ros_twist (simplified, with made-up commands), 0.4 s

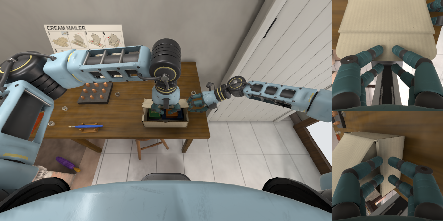R 464 -124 65, 0 75 -66, 0 -66 -75, 7, tips 18 -15 131, 19 8 128, -19 8 128, -19 -15 130. L 374 0 196, 13 0 -99, 0 -100 0, 14, tips 19 15 131, 19 -15 131, -19 -15 131, -19 15 131. Base. Head 0 58. Camera 120 -1 581, 53 0 -85, 0 -100 0

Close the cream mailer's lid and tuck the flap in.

right_twist: {linear: {x: 0.001, y: 0.001, z: 0.000}, angular: {x: 0.00, y: 0.00, z: 0.00}}
right_gripper: {position: 0.000}
right_thumb: {thumb_x: 0.000, thumb_y: 0.000, thumb_z: 0.000}
right_index: {index_x: 0.000, index_y: 0.000, index_z: 0.000}
right_middle: {middle_x: 0.000, middle_y: 0.000, middle_z: 0.000}
right_ring: {ring_x: 0.000, ring_y: 0.000, ring_z: 0.000}
left_twist: {linear: {x: -0.068, y: -0.035, z: -0.098}, angular: {x: 0.00, y: 0.18, z: 0.00}}
left_gripper: {position: 0.014}
left_thumb: {thumb_x: 0.000, thumb_y: 0.000, thumb_z: 0.000}
left_index: {index_x: 0.000, index_y: 0.000, index_z: 0.000}
left_middle: {middle_x: 0.000, middle_y: 0.000, middle_z: 0.000}
left_ring: {ring_x: 0.000, ring_y: 0.000, ring_z: 0.000}
cmd_vel: {linear: {x: 0.000, y: 0.000}, angular: {z: 0.000}}
head: {pan: 0.00, tilt: 0.00}
